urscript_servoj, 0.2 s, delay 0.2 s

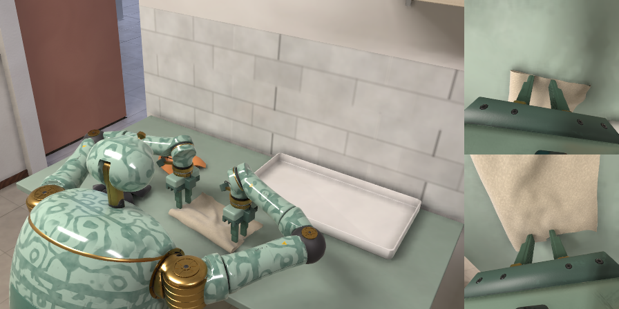R joints 113 37 -83 110 -126 120 129, 527 -139 24, -1 0 -100, 99 -11 -1, 31. L joints 118 29 -89 100 -122 114 117, 557 108 25, 0 1 -100, 99 -11 0, 31. Torso joints 109. Base. Camera -439 -750 972, 72 48 -50, 57 -82 2
servoj([1.9806, 0.6404, -1.4471, 1.9217, -2.2062, 2.0939, 2.2527]) # right
rq_move(183) # right
servoj([2.0596, 0.5132, -1.5519, 1.7538, -2.1292, 1.9982, 2.0444]) # left
rq_move(184) # left
set_torso([0.109])
set_base([0.000, 0.000, 0.0000])

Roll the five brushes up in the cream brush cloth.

servoj([1.9764, 0.6405, -1.4475, 1.9237, -2.2085, 2.0912, 2.2559]) # right
servoj([2.0558, 0.5161, -1.5523, 1.7580, -2.1311, 1.9949, 2.0471]) # left
set_base([0.000, 0.000, 0.0003])
